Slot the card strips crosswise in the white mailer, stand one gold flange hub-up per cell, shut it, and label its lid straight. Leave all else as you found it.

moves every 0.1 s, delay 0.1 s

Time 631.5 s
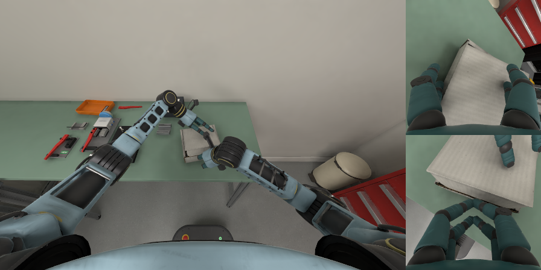C553 R504627318472588539583502556000t518495630i519504631m481505631r481495631e584607266 L499629358564577494549453426112t519566631i519434631m481435631r481567630e433590291 E500552

R501483502505494502500 L501503498502501503500m500499500r500497501
R500489502
hold
Lr500496502
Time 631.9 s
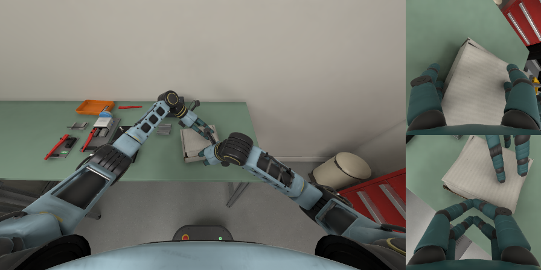C553 R504622319467585542579500561000t518495630i519504631m481505631r481495631e585606267 L499630358562578494549456425112t519566631i519434631m481434631r481568630e433590291 E500552

hold
hold
R499500504501500501500 L499496501t500488500i500512500m500512500r500486501
R498501510503499502500e503497503 L497491503
R498506515504498503500 L487480503t500489499i500511499m500502500
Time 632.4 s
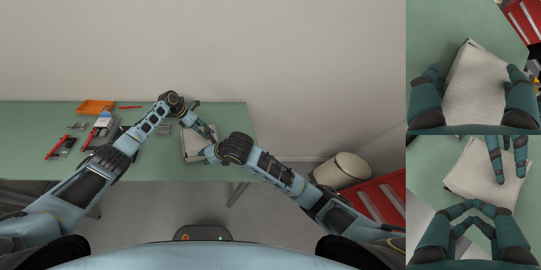C553 R504622320467584542579500562000t518495630i519504631m481505631r481495631e585606268 L499630358562579494549456425104t519560632i519439632m481438631r481563631e433589292 E500552

R498513516505498503500 L475470501t500490499i500510499m500495500r500489500
R498519510 L463462497502500501500t500489500i500511500m500493500r500489500e470491499
R499523502 L456462495505501503500t500488500i500512500r500489500
R500522498 L459473500514503510500t500488500i500512500r500489500
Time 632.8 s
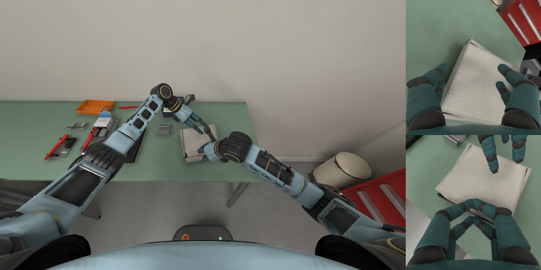C553 R503626325463581545577500563000t518495630i519504631m481505631r481495631e587606266 L489619359561579496550458424077t519546631i519452631m481435631r481548632e424587291 E500552

R500518497t500520488i500468477m500468477r500532477 L466488507523504517500t500488500i500512500r500489500
R500515500t500521487i500467475m500468476r500534475 L473499512530504522500t500488500i500512500r500489500
Rt500522486i500466474m500466474r500535474 L475504513533504524500t500488500i500512500r500489500
R501498499 L476506511535504524500t500488500i500512500r500488500
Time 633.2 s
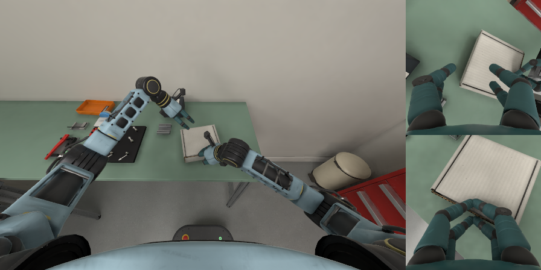C553 R503632325463581545578500563000t518495630i519504631m481504631r481495631e588607264 L476616362541589522552498414046t519529631i519467631m481435631r481535632e414586287 E500552

R501492499 L476507511535504524500t500495500i500512500r500488500
R500478500 L477507511535504524500t500495500i500505500r500494499
R502468504497500501500 L477508511535504523500t500498500i500505500r500494499
R508469522487504504500 L477510512536505522500t500496499i500505498m500507502r500494498
